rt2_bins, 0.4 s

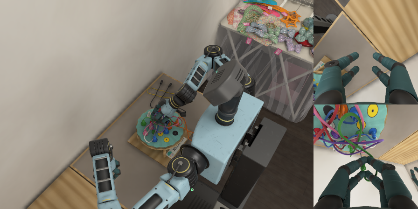R 365 -1 247, 47 38 -80, -51 85 11, 0, tips 19 -3 131, 19 7 133, -19 3 131, -19 -8 131. L 362 338 230, 0 0 -100, 68 73 0, 30, tips 18 23 131, 19 -23 131, -19 -23 131, -19 23 131. Base. Camera -99 628 1360, 36 -50 -79, -81 -59 0

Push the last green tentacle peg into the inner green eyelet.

0 129 125 140 125 131 184 254 128 128 128 128 128 128 128 128 128 128 128 128 128 128 128 128 128 128 187 128 128 128 128 128 128 128 128 128 128 128 128 128 128 128
